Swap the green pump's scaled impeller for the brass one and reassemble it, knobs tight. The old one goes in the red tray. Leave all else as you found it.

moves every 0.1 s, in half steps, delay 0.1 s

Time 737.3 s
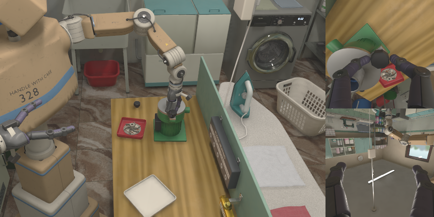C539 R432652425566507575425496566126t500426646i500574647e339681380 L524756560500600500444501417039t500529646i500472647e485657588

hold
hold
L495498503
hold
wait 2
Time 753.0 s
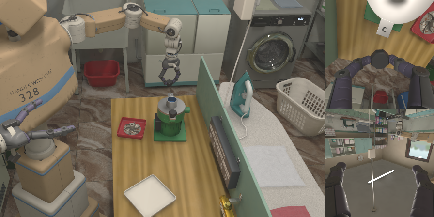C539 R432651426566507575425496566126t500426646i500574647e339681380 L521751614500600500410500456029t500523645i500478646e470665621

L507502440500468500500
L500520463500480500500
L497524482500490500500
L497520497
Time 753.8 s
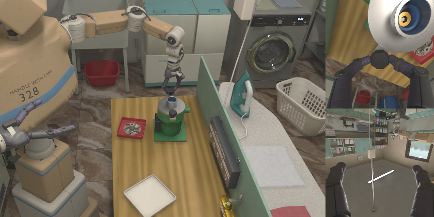C539 R432651426566507575425496566126t500426646i500574647e339680380 L522756603500600500421500438029t500523645i500478646e474666615

hold
hold
hold
hold
L498500499500546500500
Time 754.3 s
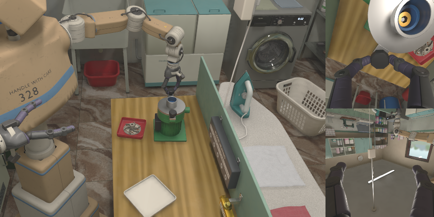C539 R432651426566507575425496566126t500426646i500574647e339680380 L522756603500600500421500438029t500523645i500478646e474666615

L498500499500592500500
L499500498500612500500
L499500498500616500500
L498500499500618500500
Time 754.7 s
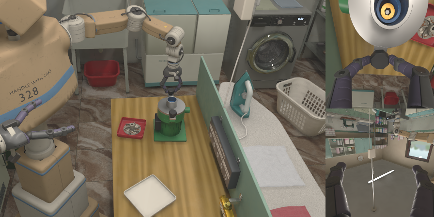C539 R432651426566507575425496566126t500426646i500574647e339680380 L522756603500600500401500485029t500523645i500478646e474665615

L498500499500618500500e504488495
Re504502499 L498500499500614500500
L496498499500614500500
L498500499498616499500
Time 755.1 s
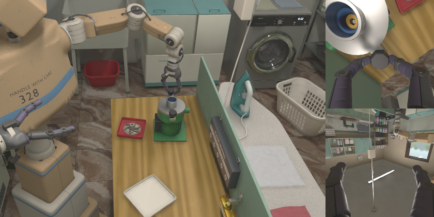C539 R432652425566507575425496566126t500426646i500574647e340681380 L522756603500600500423499564029t500523645i500478646e475663614

L496500499498616499500
L498500499501616498500
L498500499501618498500e501504498
L498500499500614500500
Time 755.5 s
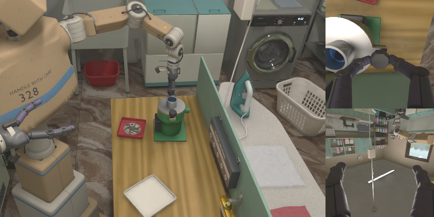C539 R432651426566507575425496566126t500426646i500574647e339681380 L522756603500600500496500600029t500523645i500478646e475661614

L498500499500614500500
L498500499500618500500
L498500499500616500500e503506497
L498498499500618500500
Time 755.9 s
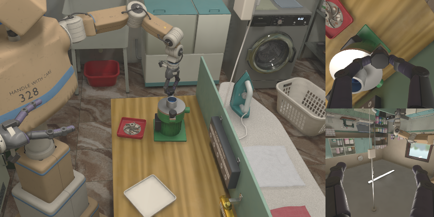C539 R432652426566507575425496566126t500426646i500574647e340681380 L522756603500600500570500571029t500523645i500478646e475660614

L498498499498614499500
L498498499498618499500
L498496499500614500500e503506497
L498496499500616500500
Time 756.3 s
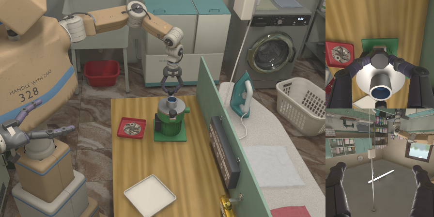C539 R432651426566507575425496566126t500426646i500574647e339681380 L522756603500600500600500495029t500523645i500478646e475660614

L498496499500616500500
L498494499501614498500
L498494499501616498500e501502498
L498494499500614500500
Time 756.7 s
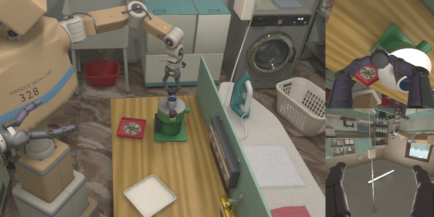C539 R432651426566507575425496566126t500426646i500574647e339681380 L522756603500600500563500422029t500523645i500478646e475660614

L498492499500610500500
L498492499498578499500
L498494499498544499500
hold
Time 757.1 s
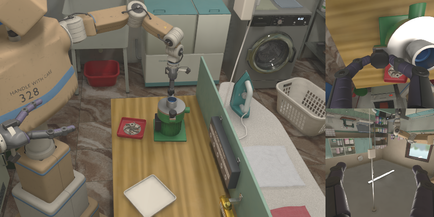C539 R432651426566507575425496566126t500426646i500574647e339681380 L522756603500600500496500400029t500523645i500478646e475660614

L497492497501504498500
hold
L498494499500500500500
hold
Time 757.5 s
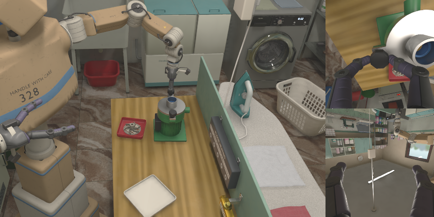C539 R432651426566507575425496566126t500426646i500574647e339681380 L522756603500600500488500401029t500523645i500477646e475660614

hold
L498496499t500486495i500521492
L498498499t500495499i500508498
Lt500501500i500499500
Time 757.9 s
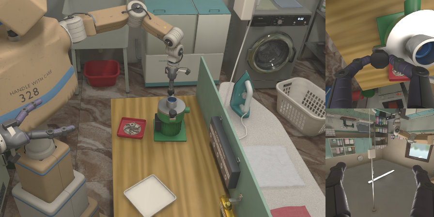C539 R432651426566507575425496566126t500426646i500574647e339681380 L522756603500600500488500401029t500523645i500477646e475660614

Lt500503500i500497500
Lt500504500i500496500
hold
hold
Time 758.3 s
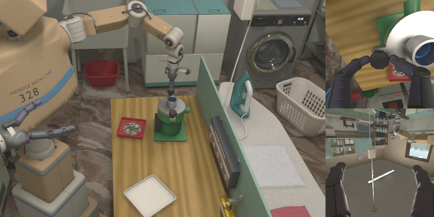C539 R432652426566507575425496566126t500426646i500574647e339681380 L522756603500600500488500401036t500527645i500473646e475660614

Lt500501500i500498500
L494496500t500502500
L494496500
Lt500501501
hold
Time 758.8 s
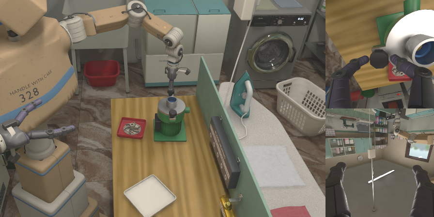C539 R432651426566507575425496566126t500426646i500574647e339681380 L522756603500600500488500401041t500529645i500471646e475660614

hold
L496498501500454500500
L496498501500408500500
L498496501500388500500
L498496501500386500500t500501500
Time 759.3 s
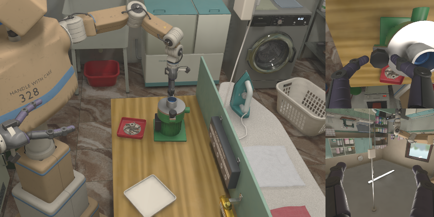C539 R432651426566507575425496566126t500426646i500574647e339681380 L522756603500600500520500402041t500529646i500471646e475661615

L498496499500384500500
L496498499500384500500
L498498499500388500500
L498496501500386500500
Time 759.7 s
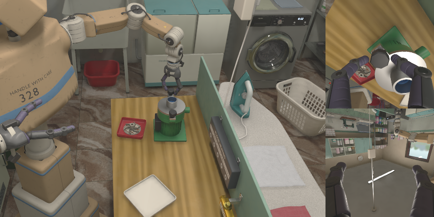C539 R432651426566507575425496566126t500426646i500574647e339681380 L522756603500600500586500449042t500530646i500471646e474663615

L496496501500386500500
L496496501500384500500
L498496499500386500500
L498498499500386500500
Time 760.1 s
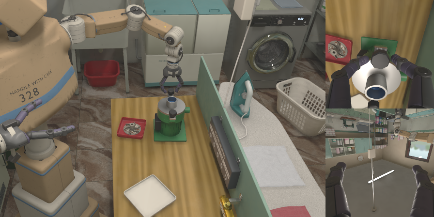C539 R432651426566507575425496566126t500426646i500574647e339681380 L522756603500600500596500529042t500530646i500471646e474665616

L496498499500386500500
L496496499500384500500e505502495
L498496499500386500500
L498496499500386500500
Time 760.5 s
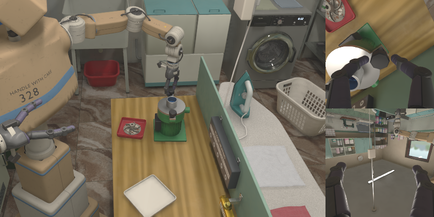C539 R432651426566507575425496566126t500426646i500574647e339681380 L522756603500600500543500590042t500530646i500471646e474667616

L496498501500384500500e505500495
L496498501500384500500
L498496499498386499500
L498496499500386500500e504502493
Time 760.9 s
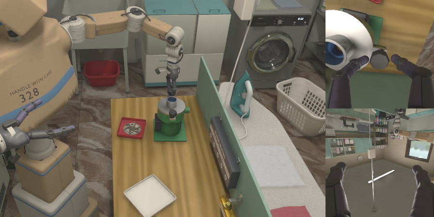C539 R432651426566507575425496566126t500426646i500574647e340681380 L522756603500600500462500592042t500530646i500471646e474667616

L496496501500386500500
L496496499500384500500e504494495
L496498501500384500500
L498496499500386500500
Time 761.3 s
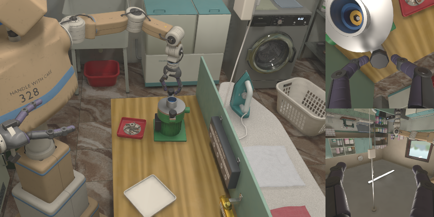C539 R432651426566507575425496566126t500426646i500574647e339681380 L522756603500600500406500534042t500530646i500471646e474667616

L496498501500384500500e503500497
L496496501500390500500t500494500i500505500
L498496499501422498500
L498498499501458498500t500494500i500505500
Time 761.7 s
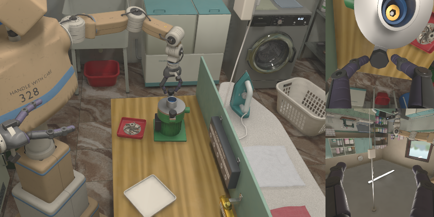C539 R432652426566507575425496566126t500426646i500574647e339681380 L522755603499600500411499454040t500529646i500472646e474667615

L496498501500484500500t500494500i500505500
Lt500496499i500505499
Lt500489496i500516495
L498496499t500482492i500527489
